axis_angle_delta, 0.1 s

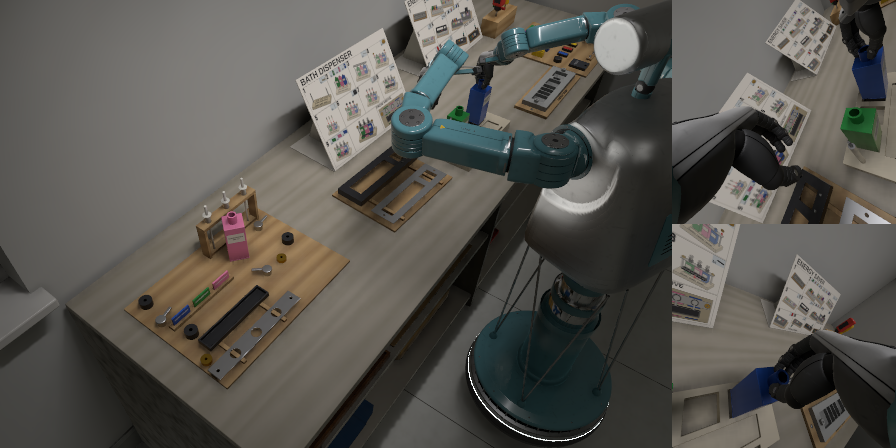R 622 -87 175, 4 1 -100, 93 -37 3, 16, tips 15 33 123, 24 64 125, 7 63 124. L 569 168 222, 0 0 -100, -98 20 0, 32, tips 15 -24 124, 24 -71 125, 7 -70 125. Base. Camera -511 1092 1139, 61 -35 -72, -49 -87 1

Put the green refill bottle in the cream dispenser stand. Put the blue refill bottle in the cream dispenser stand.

right position: 0.0 0.0 0.0; gripper: 0.1; thumb: 0.1 1.2 -0.4; index: -0.1 -0.5 -0.1; middle: 0.0 -0.8 -0.3
left position: 0.0 0.0 0.0; thumb: 0.0 0.0 0.0; index: 0.0 0.0 0.0; middle: 0.0 0.0 0.0
base: 0.0 0.0 0.0
